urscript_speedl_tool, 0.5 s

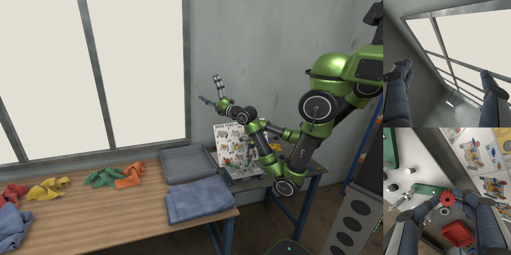R 390 815 1165, 0 100 0, 27 0 96, 22, tips 0 -21 145, 12 18 146, -12 18 147. L 81 293 999, -58 -62 53, -46 79 41, 126, tips 0 75 145, 12 -74 147, -12 -74 147. Base. Camera 924, 0 45 89, 100 1 0

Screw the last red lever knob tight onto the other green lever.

speedl(in_tool([-0.001, 0.001, 0.002, -0.01, 0.01, 1.60]), a=5) # right
rq_move(240) # right
set_thumb([0.000, -0.003, 0.001]) # right
set_index([0.000, 0.003, 0.001]) # right
set_middle([0.000, 0.000, 0.000]) # right
speedl(in_tool([0.000, 0.000, 0.000, 0.00, 0.00, 0.00]), a=5) # left
rq_move(0) # left
set_thumb([0.000, 0.000, 0.000]) # left
set_index([0.000, 0.000, 0.000]) # left
set_middle([0.000, 0.000, 0.000]) # left
set_base([0.000, 0.000, 0.000])
